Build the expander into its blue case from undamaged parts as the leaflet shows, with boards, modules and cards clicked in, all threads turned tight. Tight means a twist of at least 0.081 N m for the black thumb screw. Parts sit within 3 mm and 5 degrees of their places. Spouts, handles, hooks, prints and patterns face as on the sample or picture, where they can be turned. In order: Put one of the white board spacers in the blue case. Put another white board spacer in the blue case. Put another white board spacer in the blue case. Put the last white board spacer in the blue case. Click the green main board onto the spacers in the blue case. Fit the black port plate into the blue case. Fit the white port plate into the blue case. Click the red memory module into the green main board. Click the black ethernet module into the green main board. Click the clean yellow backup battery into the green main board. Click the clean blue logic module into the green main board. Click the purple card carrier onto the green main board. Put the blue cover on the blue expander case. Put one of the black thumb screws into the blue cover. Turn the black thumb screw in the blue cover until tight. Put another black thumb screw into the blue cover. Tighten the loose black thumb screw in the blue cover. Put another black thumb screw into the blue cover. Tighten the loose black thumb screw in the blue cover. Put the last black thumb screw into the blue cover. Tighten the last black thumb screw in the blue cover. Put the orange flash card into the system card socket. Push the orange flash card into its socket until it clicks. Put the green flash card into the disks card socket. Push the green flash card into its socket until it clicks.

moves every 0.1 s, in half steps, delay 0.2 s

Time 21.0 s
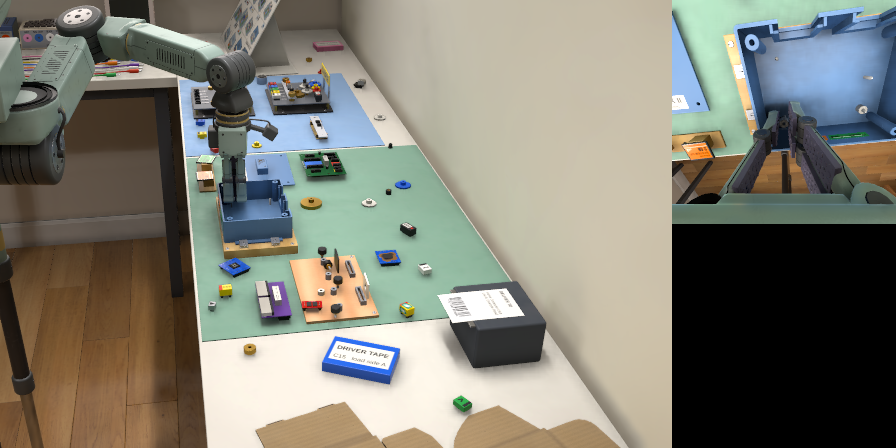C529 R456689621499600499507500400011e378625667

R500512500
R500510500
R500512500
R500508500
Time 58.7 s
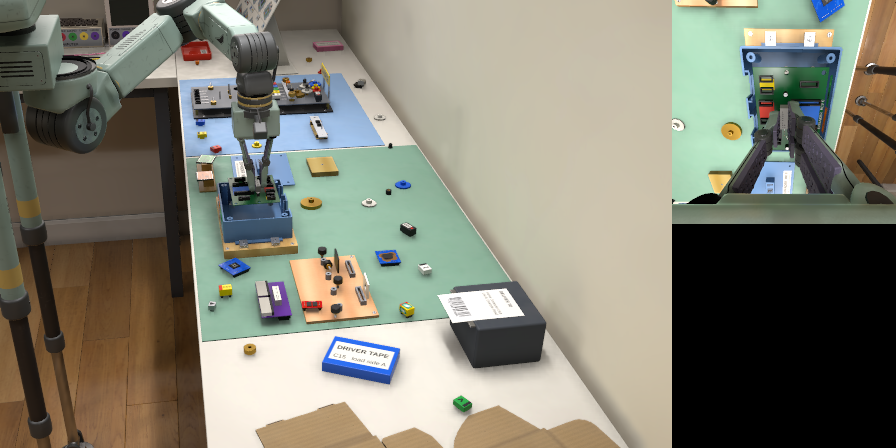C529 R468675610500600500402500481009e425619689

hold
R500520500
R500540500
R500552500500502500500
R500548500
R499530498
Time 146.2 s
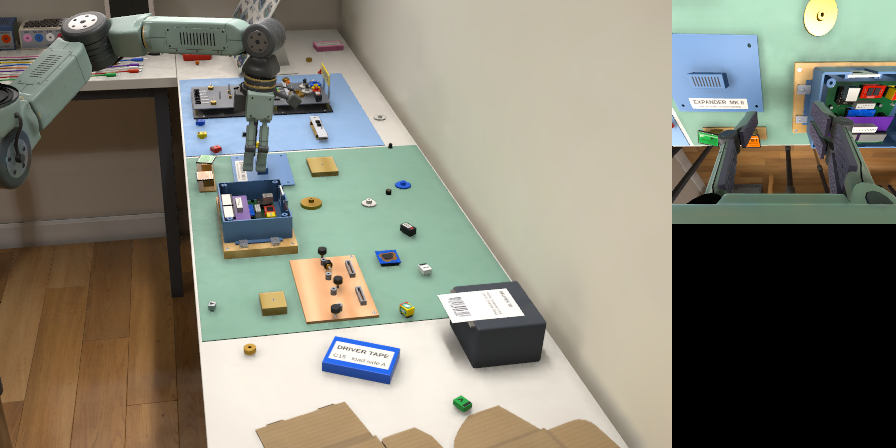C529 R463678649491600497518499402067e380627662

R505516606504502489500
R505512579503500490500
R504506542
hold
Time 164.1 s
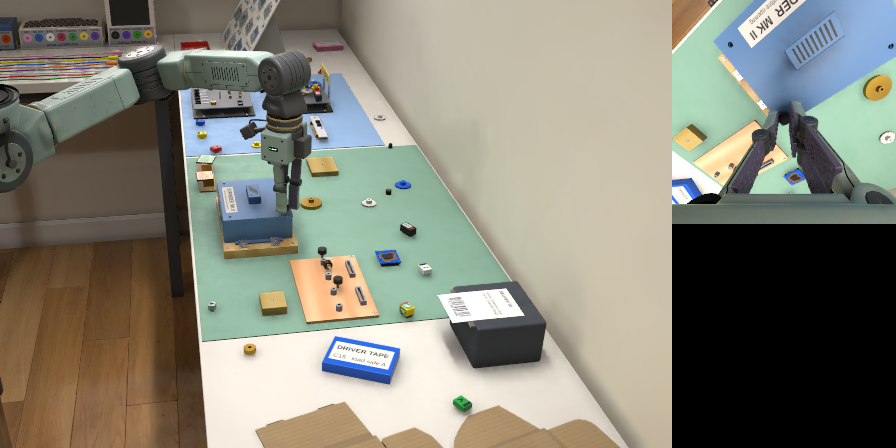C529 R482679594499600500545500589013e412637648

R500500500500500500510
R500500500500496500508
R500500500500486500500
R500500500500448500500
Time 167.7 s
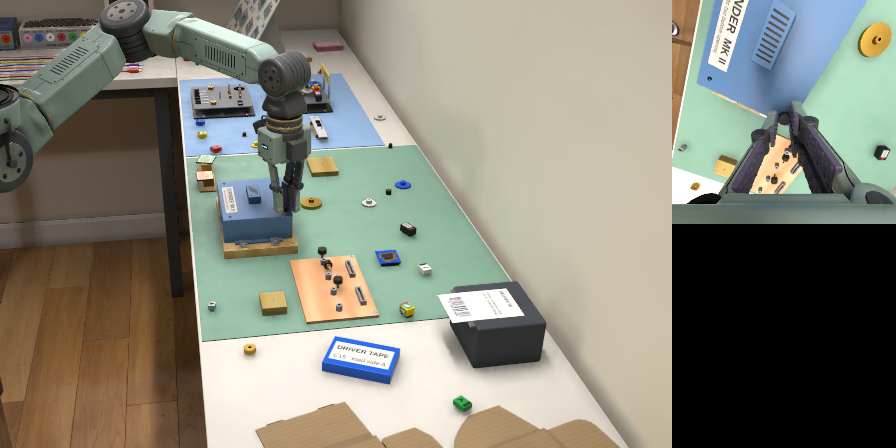C529 R481679594499600500582501557014e407616644

R500500500500610500500
R501498502500610500500
R501498502500612500500
R501498502500610500500
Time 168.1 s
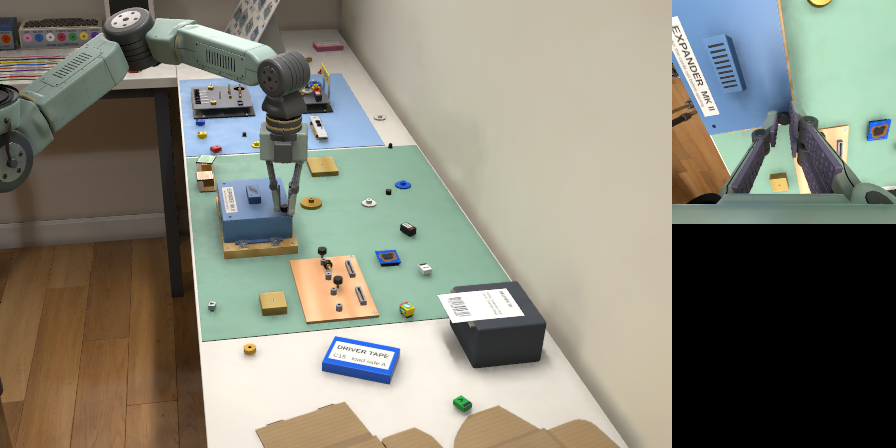C529 R481679594500600501598501480014e408622646

R501498502500608500500e506530508
R501498502500612500500
R501498502500612500500
R501498502500610500500
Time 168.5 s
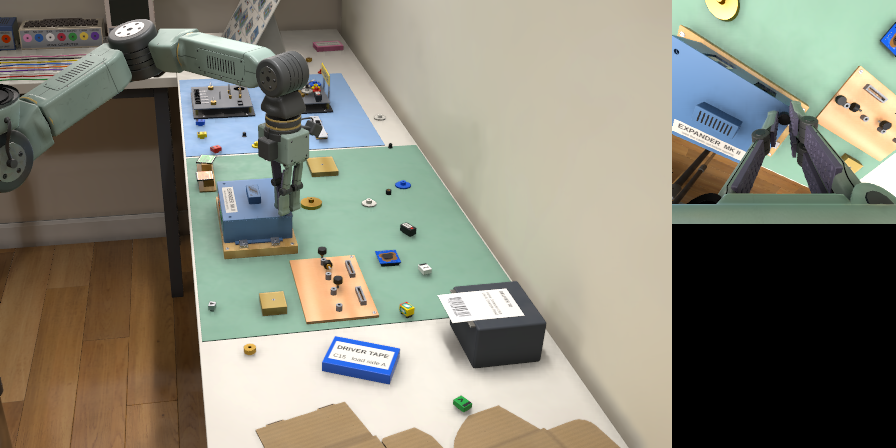C529 R482679595500600501551500414014e409628648

R501498502501610502500
R501498502500612500500
R501498502500612500500
R501498502500612500500
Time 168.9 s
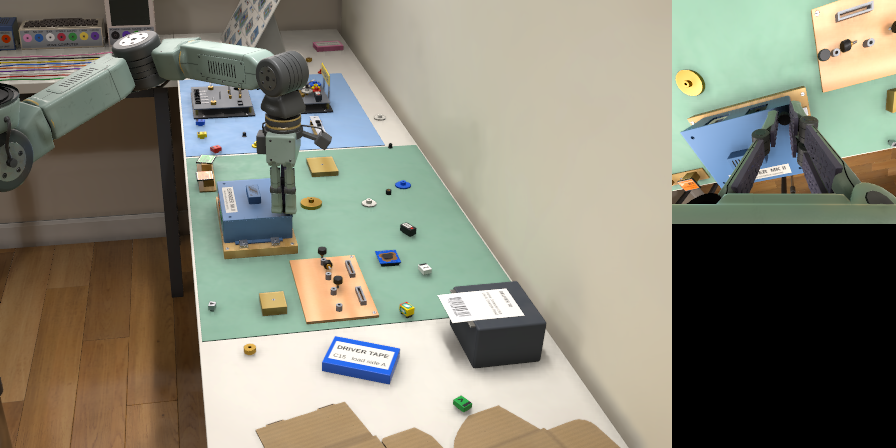C529 R482679595500600500471500404014e410632648

R501498502500610500500e502502499
R501498502500608500500e499490498
R501498502500610500500
R501498502500610500500
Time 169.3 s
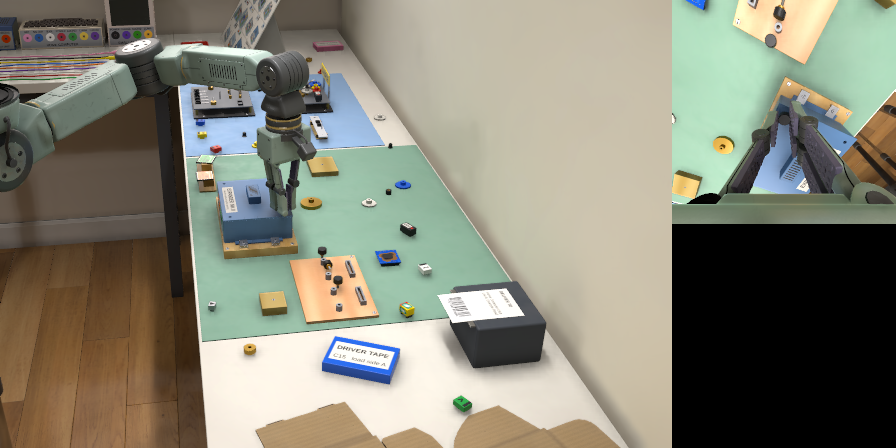C529 R482680594500600499406500467014e410633648

R503500500502608499500e503504498
R501500502502610499500e499488498
R501498502500610500500
R501500502500612500500
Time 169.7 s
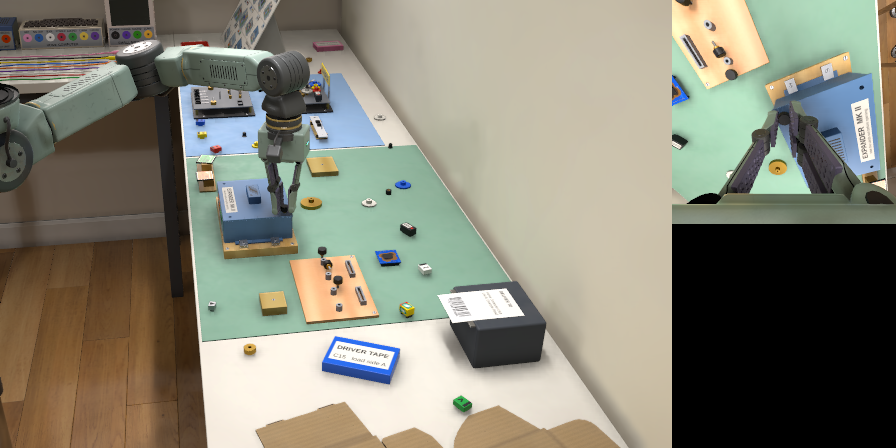C529 R482680594500600499412500548014e410634648

R500500500500612500500e502502499
R500500500500612500500e498482497
R500500500500612500500
R500500500500610500500
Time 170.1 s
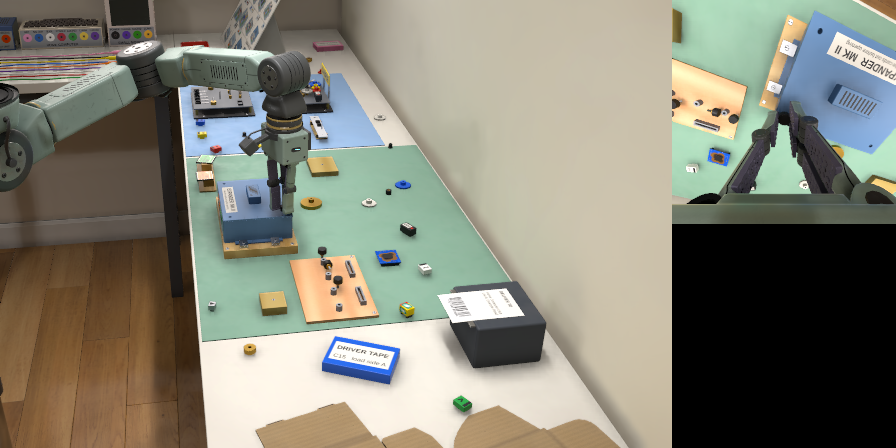C529 R482680594499600499467501594014e411634648

R500500500500602500500
R500500500500564500500
R500498500500524500500
R500498500500504500500
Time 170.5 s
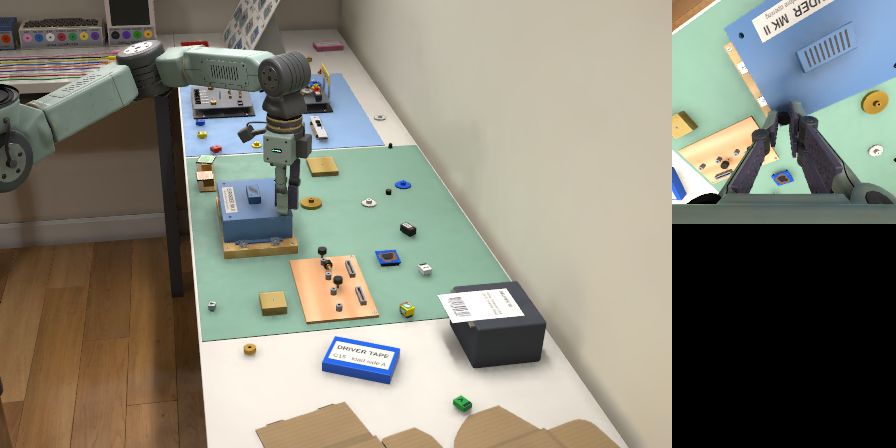C529 R481680594499600500541501591014e411636648

hold
R500498500500498500510
R500498500500496500508
R500500500500486500500
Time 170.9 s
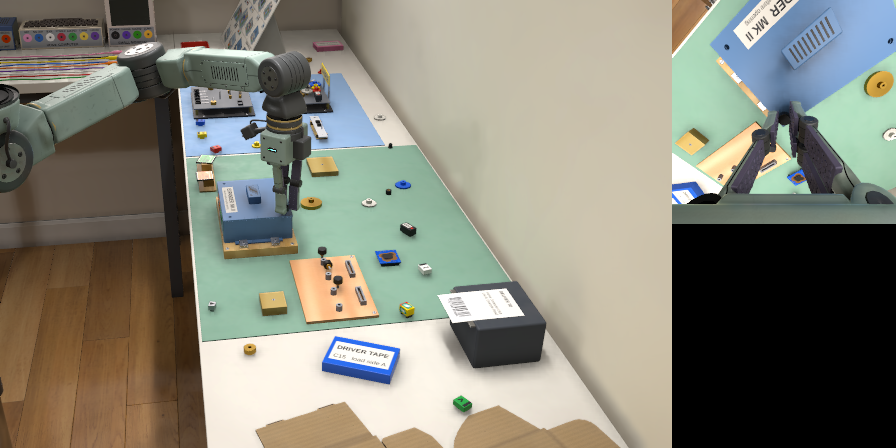C529 R481680594499600500545500589014e411636648

R500502500500448500500
R501500502500410500500
R503498500500392500500
R502500499499390498500
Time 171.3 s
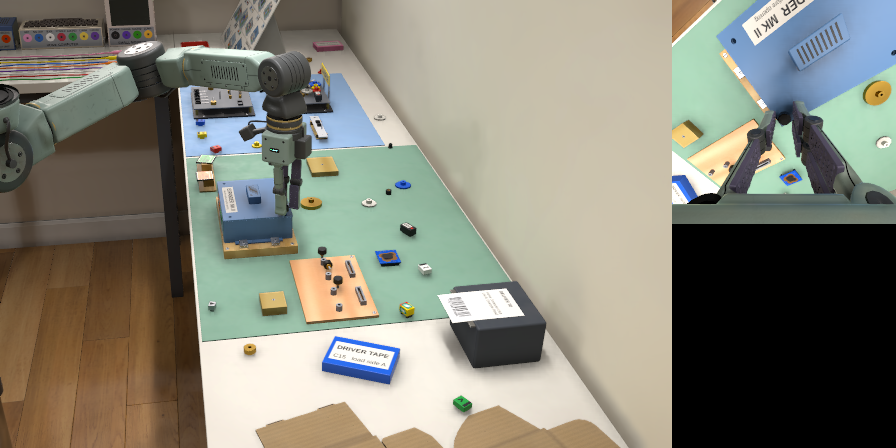C529 R482680594499600500519500598022e411634648

R500502500500390500500
R500500500500390500500
R500498500500390500500
R500500500500388500500
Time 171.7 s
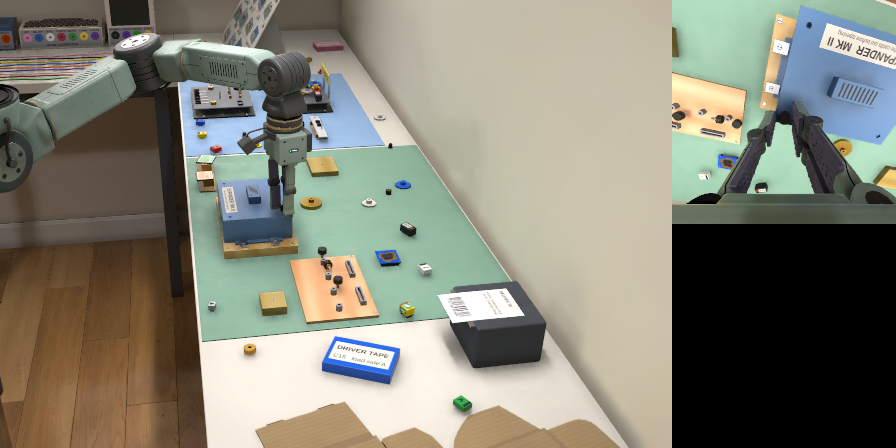C529 R482679594500600499433500574022e410630648

R501500502500390500500
R501500502499390498500e489466496
R498500501500388500500
R498498501500392500500
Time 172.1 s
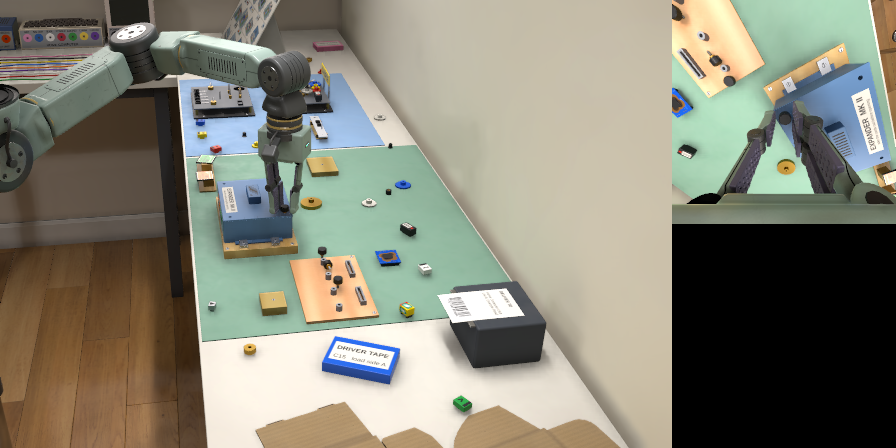C529 R482680595501600499400501499022e408624647

R500500500500390500500e497492500
R498500501500388500500e500504503
R500500500500388500500
R500500500500390500500e500502500
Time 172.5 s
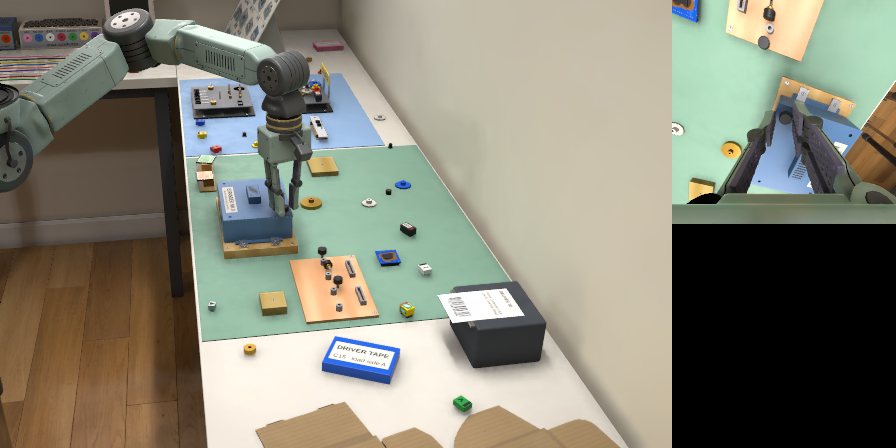C529 R482679595500600500426500433022e407621646

R500500500502388499500e501506502
R498500501500388500500e500500500
R497500500500390500500e500500500
R500500500500390500500e502500499
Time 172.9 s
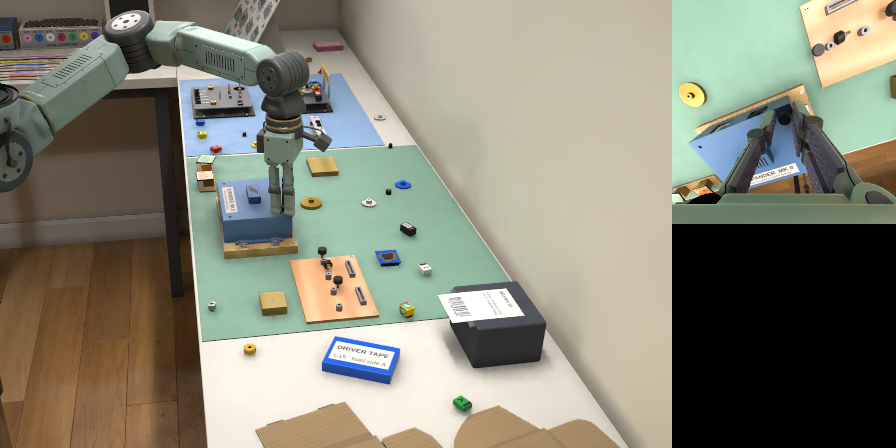C529 R482680595501600501500501400022e407620646

R500500500500390500500e502500499
R499500498500390500500e503504500
R499500498500388500500
R502500499500388500500e503506500
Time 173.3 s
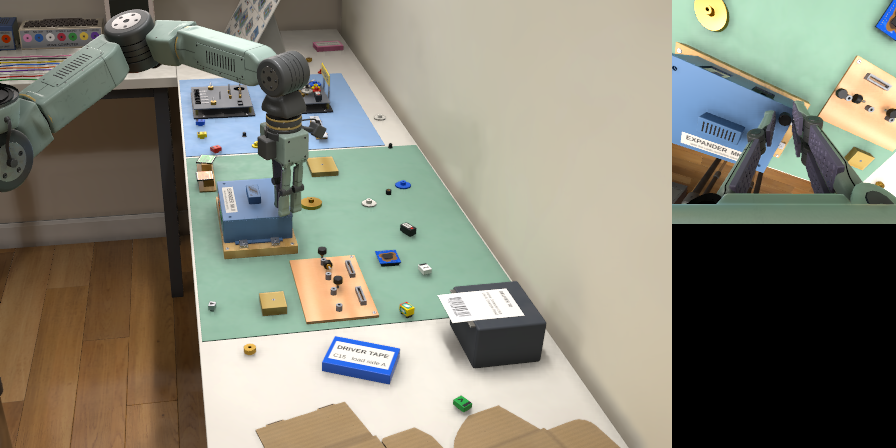C529 R481679595500600501574501433022e407621646

R500500500500388500500
R500500500500390500500e498490497
R500498500500390500500
R500500497500400500487
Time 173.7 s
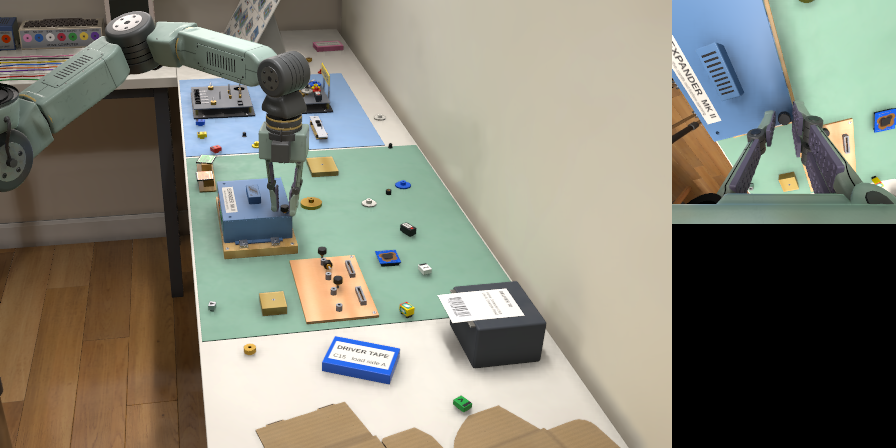C529 R481680595499600500599501511022e407620645

R500500500500440500500
R500500500500492500500
R500500500500548500500
R500500500500590500500
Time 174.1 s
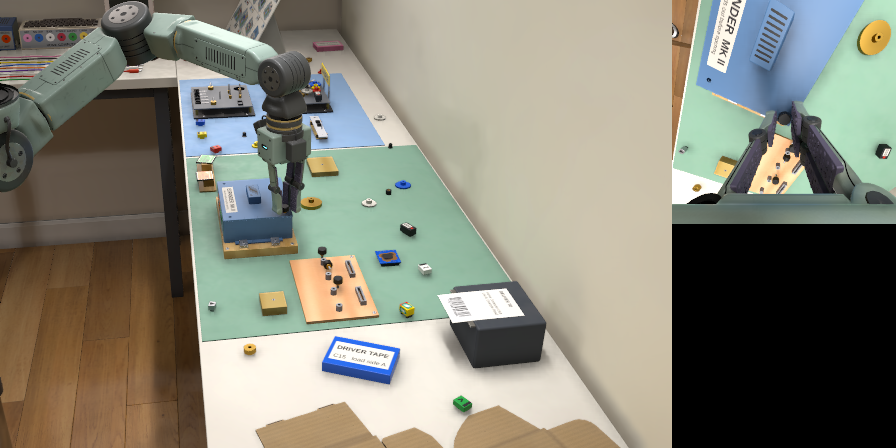C529 R481679594499600500578501562015e407616644

R500500500500608500500
R500500500500610500500
R500500500500608500500
R501500502500610500500e506532508
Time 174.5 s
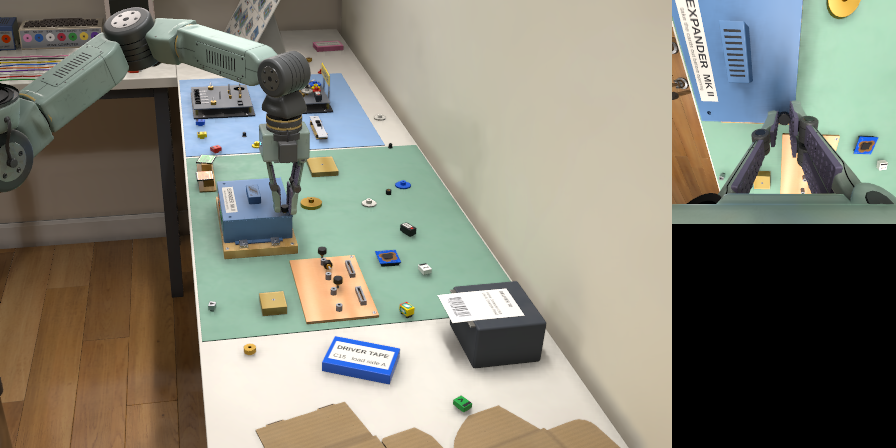C529 R481679594499600501600501501014e408621646

R501500502500612500500
R501500502500612500500
R501500502500610500500
R501500502500612500500
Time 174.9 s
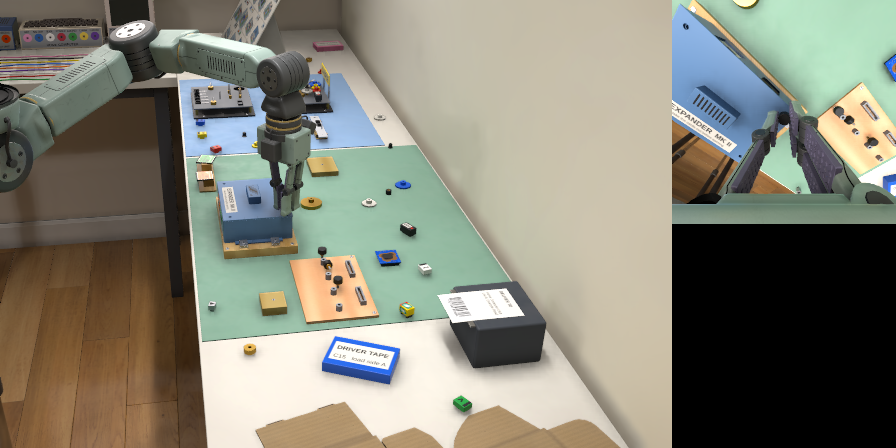C529 R482679595500600501569500427014e409627647

R501500502500610500500
R501500502500610500500
R501500502500610500500
R501500502500612500500
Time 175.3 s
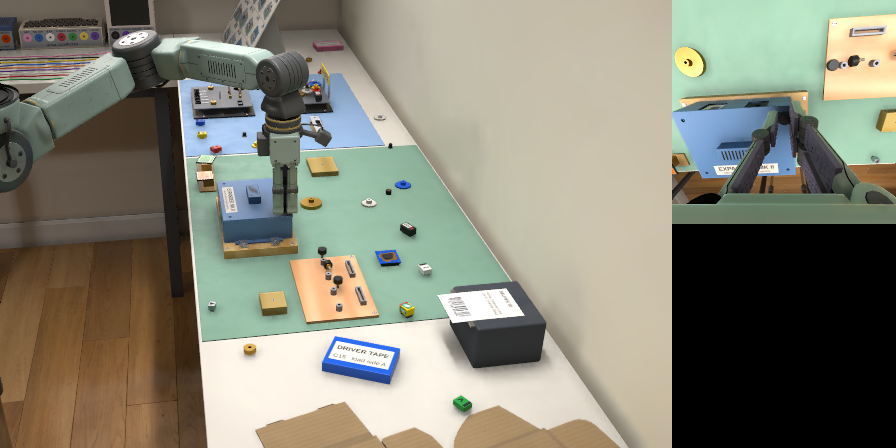C529 R482680595501600500492500400014e410632648

R501500502500612500500
R501500502500612500500e500496500
R501500502500610500500
R501500502500608500500
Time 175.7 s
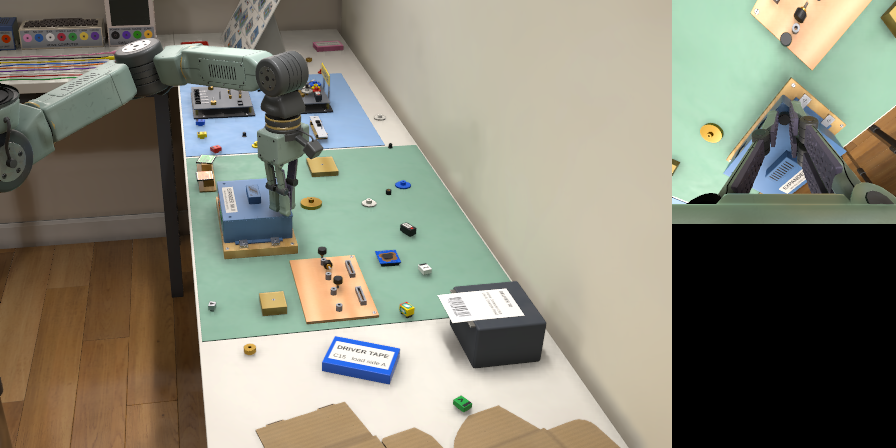C529 R482680594501600499420500440014e410634648

R501500502500610500500
R503500500502612499500e500490497
R503500500502610499500e498480497
R501500502500610500500
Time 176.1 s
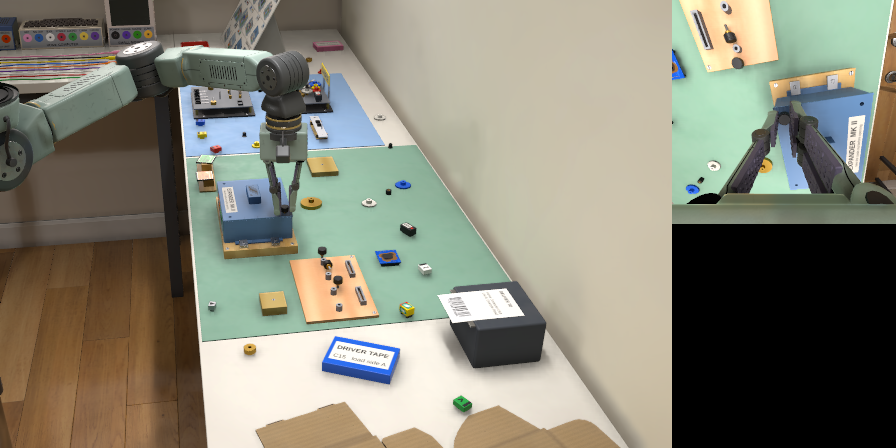C529 R482680594500600499404501529014e410635648

R501500502500610500500
R500500500500612500500e500490497
R500500500502610499500
R500500500502612499500
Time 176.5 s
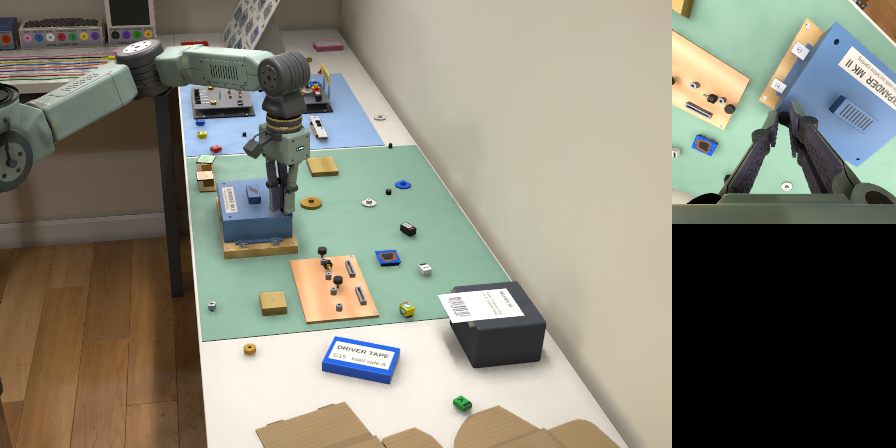C529 R482680594500600499448501585014e411634648

R500500500500610500500
R500500500500604500500
R500500500500566500500
hold
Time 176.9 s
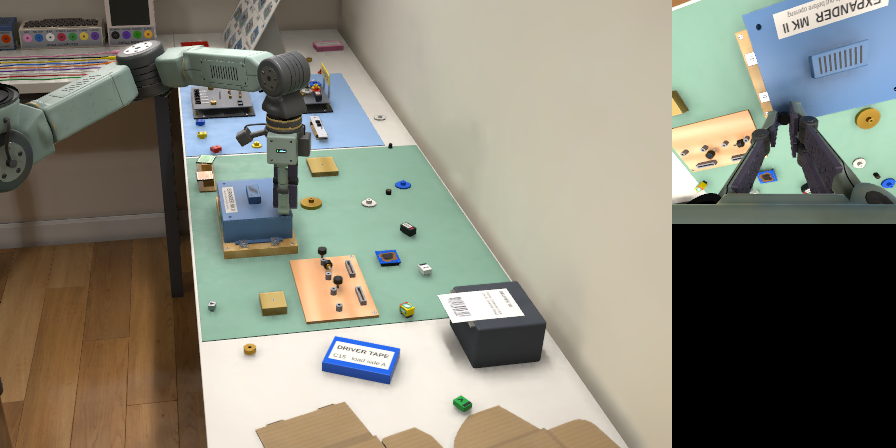C529 R481680594499600500527501596014e411636648

R500500500500504500500
hold
hold
R500500500500496500510
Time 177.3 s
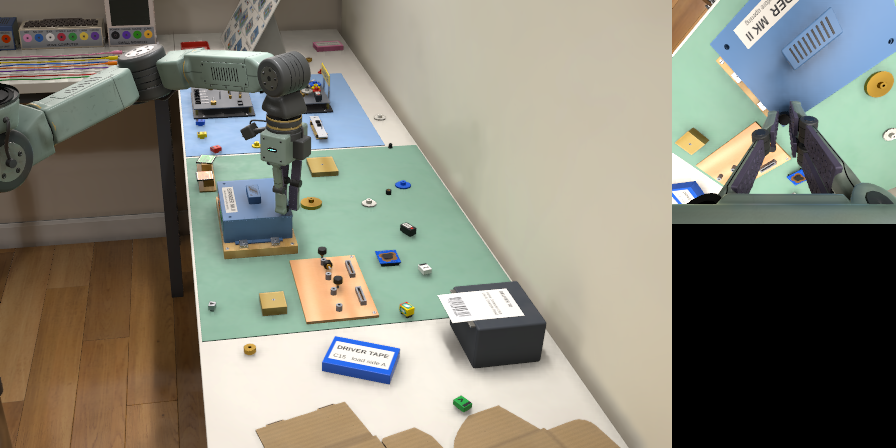C529 R481680594499600500546500589014e411637648

R500500500500484500508
R500500500500448500500
R501500502500410500500
R501500502500394500500
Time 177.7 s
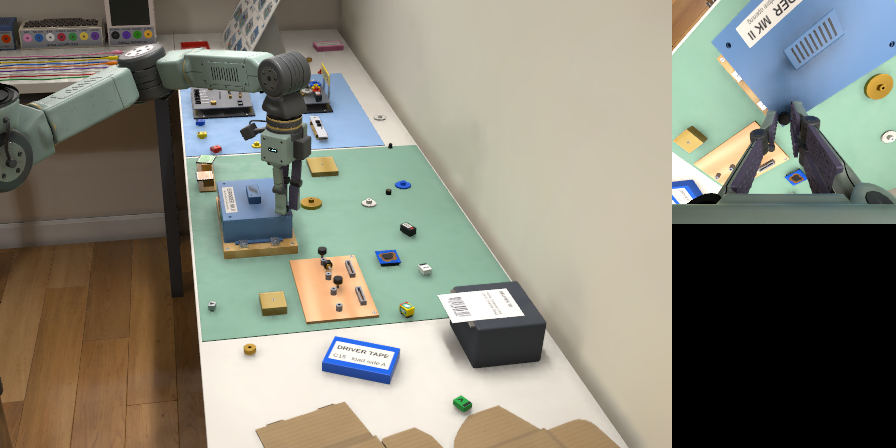C529 R482680594499600500536501593022e411636648

R502500499500392500500
R502500499500390500500
R501500502500386500500
R501500502499390498500e490472500
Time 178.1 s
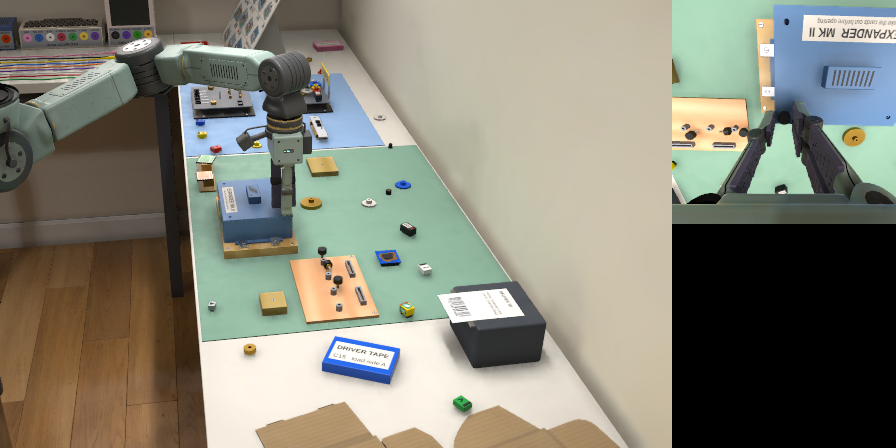C529 R482680594499600499459500591022e410632648

R500500500500388500500
R500500500500388500500
R500500500500390500500
R498500501500390500500
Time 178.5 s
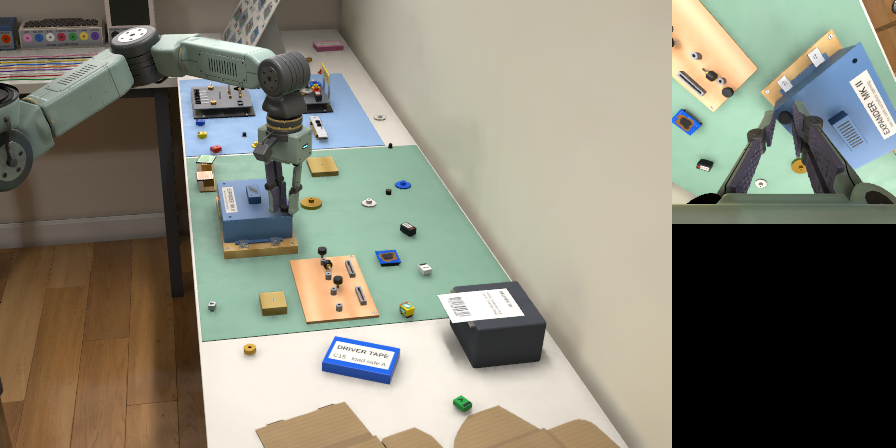C529 R482680594500600499404500529022e409626647

R498498501500390500500
R498498501500388500500
R500500500499388498500e497496500
R500500500500388500500e500502500
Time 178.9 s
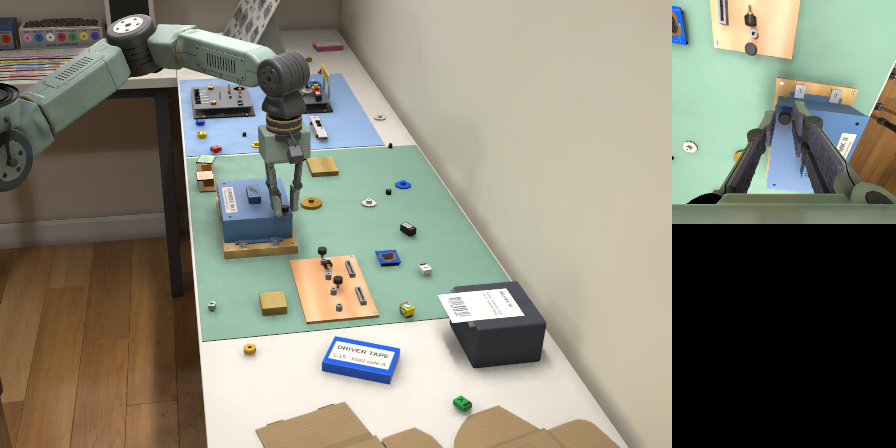C529 R482680595500600500419500441022e407620646

R500500500500390500500e500496497
R498500501502388499500e503504500
R498500501500390500500
R500502500500390500500e502502499
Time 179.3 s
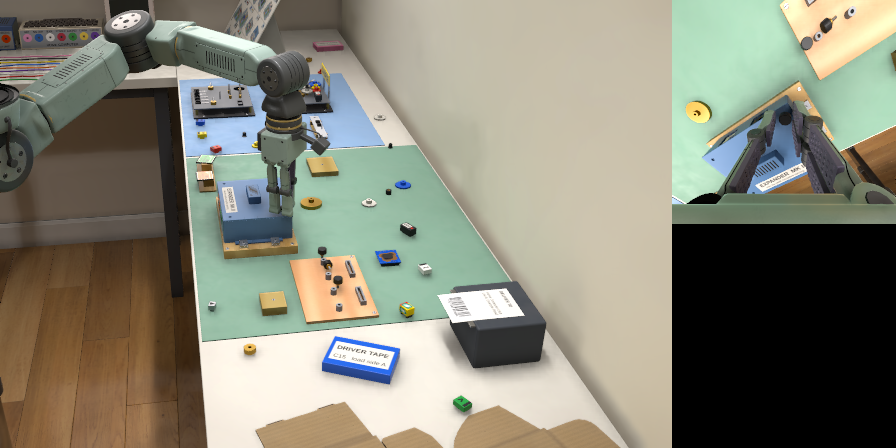C529 R482679595501600500480501402022e407621646

R500500500500388500500e503506500
R499500498500390500500
R500498500500388500500e500494497
R499500498500388500500e503506500
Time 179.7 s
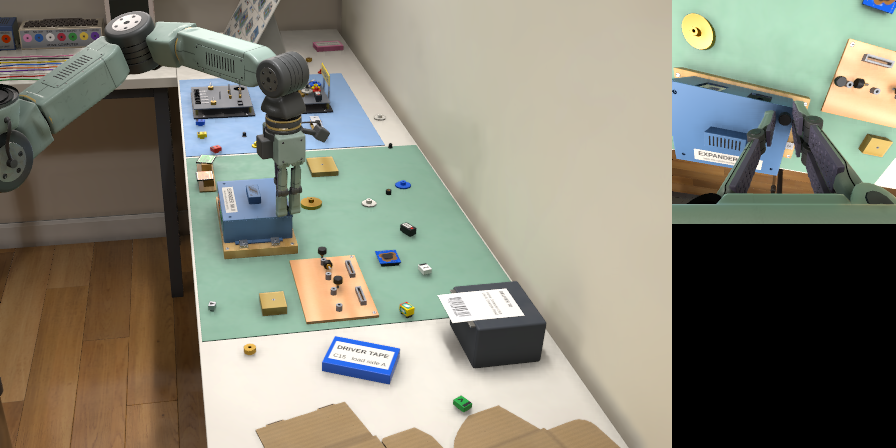C529 R482680595500600501567501425022e407620646

R499502498500388500500
R500500500500390500500e501504502
R500498500500388500500
R502500499500390500500e498490497
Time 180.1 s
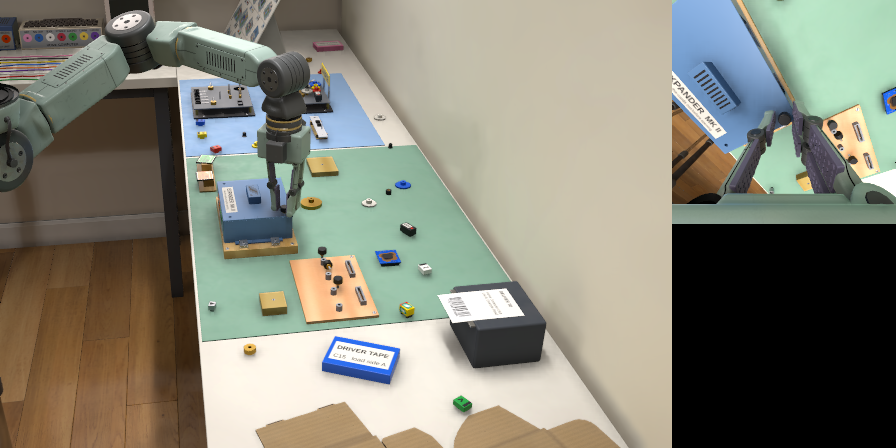C529 R481680595499600501600501500022e408621646

R502500499500398500487
R500500500500438500500
R500500500500492500500
R500500500500548500500
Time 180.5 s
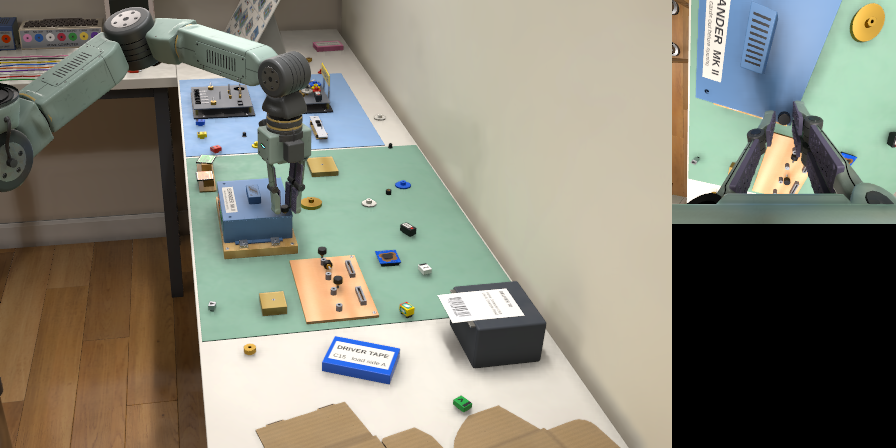C529 R482680594499600500579501561019e407618645

R500500500500590500500
R500500500500606500500
R500500500500610500500
R500500500500612500500
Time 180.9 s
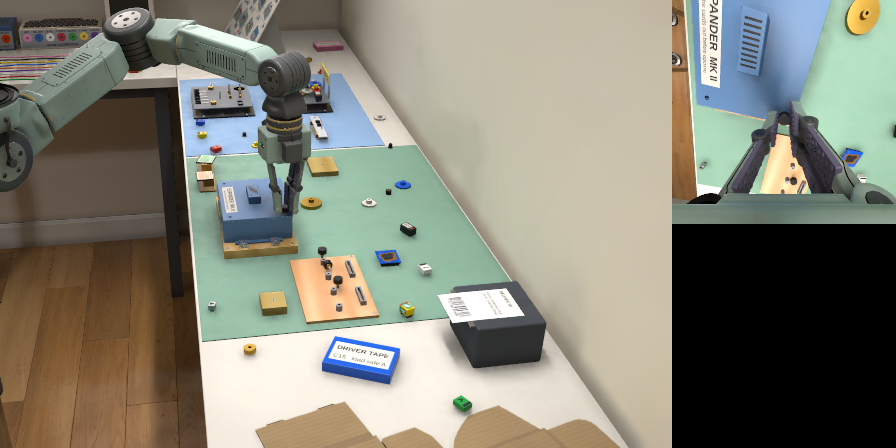C529 R481680594499600501597501523014e408621646

R501500502500612500500e506532508
R501500502500610500500
R501500502500610500500
R501500502500610500500
